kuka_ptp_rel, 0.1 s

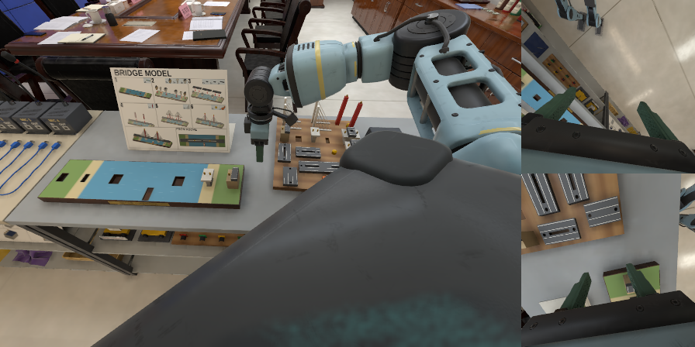R joints 120 53 -120 98 95 -70 -7, 491 -329 937, 0 0 -100, -76 65 0, 64. L joints 127 65 -79 121 -67 110 -119, 358 304 1181, 0 0 -100, 0 100 0, 110. Torso joints 474. Base. Head -38 51. Camera 128 -47 1388, 50 -39 -78, -61 -79 0

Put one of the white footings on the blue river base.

R: PTP_REL {A1 0.94, A2 3.75, A3 -1.03, A4 0.67, A5 -0.50, A6 -0.36, A7 -2.97}
L: PTP_REL {A1 -0.15, A2 0.00, A3 -0.09, A4 -0.02, A5 -0.10, A6 -0.08, A7 -0.07}
